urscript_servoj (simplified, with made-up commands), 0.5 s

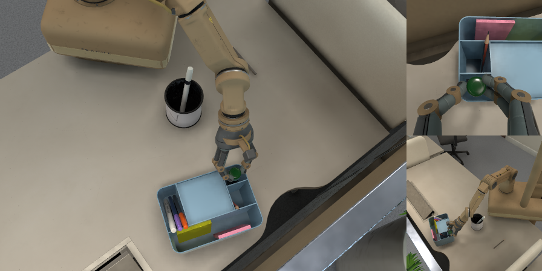R joints -54 64 66 143 -31 -20, 417 370 110, 54 20 -82, 45 -89 8, 18, tips 0 -15 122, 10 17 123, -10 17 123. Torso joints 449. Camera 651 285 958, -34 0 -94, -13 99 5
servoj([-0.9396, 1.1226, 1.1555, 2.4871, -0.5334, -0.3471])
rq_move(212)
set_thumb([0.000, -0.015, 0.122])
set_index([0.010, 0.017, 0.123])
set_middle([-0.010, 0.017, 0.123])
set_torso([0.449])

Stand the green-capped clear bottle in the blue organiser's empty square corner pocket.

servoj([-0.9395, 1.1304, 1.1509, 2.4826, -0.5299, -0.3434])
rq_move(247)
set_thumb([0.000, -0.005, 0.118])
set_index([0.010, 0.009, 0.121])
set_middle([-0.010, 0.009, 0.121])
